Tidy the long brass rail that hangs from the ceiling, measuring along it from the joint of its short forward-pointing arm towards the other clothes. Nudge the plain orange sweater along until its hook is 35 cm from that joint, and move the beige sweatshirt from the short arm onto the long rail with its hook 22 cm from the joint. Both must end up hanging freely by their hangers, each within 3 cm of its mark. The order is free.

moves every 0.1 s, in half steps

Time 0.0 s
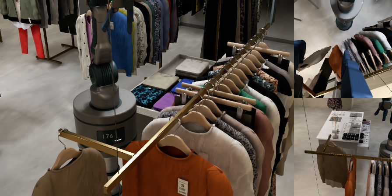C528 R481644650500600500597500525090e443623725

R499498503
R499502503
R497514504e500516500
R497528504e500532500
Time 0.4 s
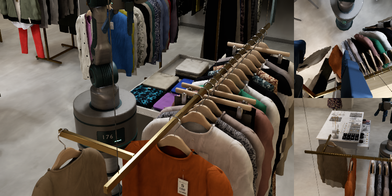C528 R481647650500600500597500525090e443624725

R497540504e500542500
R499548503e499542503
R499548503e499542503
R499542503e500542500
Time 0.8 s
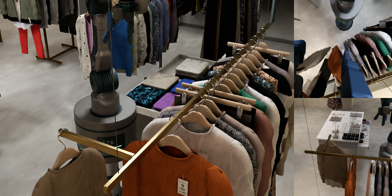C528 R481657650500600500597500525090e443633726

R497538504e500542500
R497540504e500542500
R499538503e501542497
R499538503e501542497
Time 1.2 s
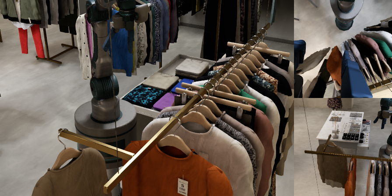C528 R481666650500600500597500525090e443642726

R499538503e502542499
R499538503e500542500
R497530504e503542496
R497518504e503534494
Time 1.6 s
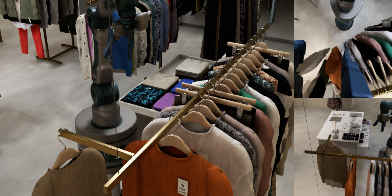C528 R480674650500600500597500525090e443651725

hold
hold
hold
hold
hold
